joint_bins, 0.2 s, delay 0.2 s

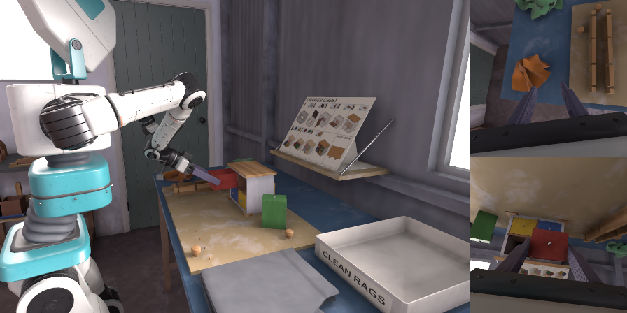R joints 106 -8 -128 106 -132 87 -41, 519 -10 124, 83 -18 -52, 21 98 0, 80. L joints 123 78 -121 129 70 -76 -129, 450 363 181, 45 13 -88, 0 -99 -15, 55. Torso joints 365. Base. Camera 28 -922 448, 53 82 -22, 84 -55 0

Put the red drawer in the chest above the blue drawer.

128 129 128 126 128 126 126 141 128 128 128 128 128 128 128 109 128 128 128 128
